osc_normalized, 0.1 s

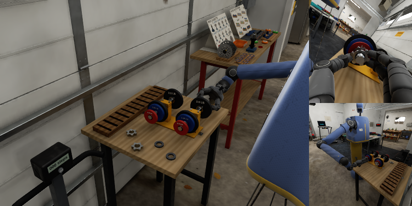R 606 -278 102, -17 99 -1, 84 15 53, 38, tips 0 -33 176, 15 29 177, -15 26 176. Base. Camera -73 807 831, 61 -62 -50, -71 -70 1

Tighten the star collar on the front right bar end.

[0.000, 0.000, 0.000, 0.000, 0.000, 0.000, 0.71, 0.000, 0.000, 0.000, 0.000, 0.000, 0.000, 0.000, 0.000, 0.000, 0.000, 0.000, 0.000]
